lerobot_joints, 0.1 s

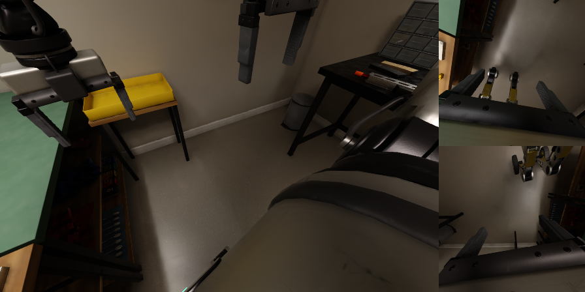R joints 4 117 32 121 -47 102 -137, 269 -302 340, 0 0 -100, 0 100 0, 110. L joints 101 8 -81 80 -80 103 -106, 436 -20 245, 0 0 -100, 0 -100 0, 110. Torso joints 372. Base. Head -39 47. Camera 102 -51 444, 52 -43 -73, -63 -77 0
{"right_j1.pos": 4.2, "right_j2.pos": 117.5, "right_j3.pos": 32.0, "right_j4.pos": 121.2, "right_j5.pos": -46.8, "right_j6.pos": 102.4, "right_j7.pos": -136.7, "right_grip.pos": 100, "left_j1.pos": 101.5, "left_j2.pos": 8.1, "left_j3.pos": -80.6, "left_j4.pos": 80.4, "left_j5.pos": -80.4, "left_j6.pos": 102.6, "left_j7.pos": -105.7, "left_grip.pos": 100, "t1.pos": 372.0, "forward.pos": 0.0, "left.pos": 0.0, "turn_left.pos": 0.0, "pan.pos": -39.4, "tilt.pos": 47.3}

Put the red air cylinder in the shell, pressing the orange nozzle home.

{"right_j1.pos": 4.5, "right_j2.pos": 117.3, "right_j3.pos": 32.0, "right_j4.pos": 121.3, "right_j5.pos": -46.8, "right_j6.pos": 102.6, "right_j7.pos": -136.7, "right_grip.pos": 100, "left_j1.pos": 101.5, "left_j2.pos": 8.1, "left_j3.pos": -80.6, "left_j4.pos": 80.5, "left_j5.pos": -80.4, "left_j6.pos": 102.6, "left_j7.pos": -105.5, "left_grip.pos": 100, "t1.pos": 372.0, "forward.pos": 46.6, "left.pos": 0.2, "turn_left.pos": -0.5, "pan.pos": -39.4, "tilt.pos": 47.3}
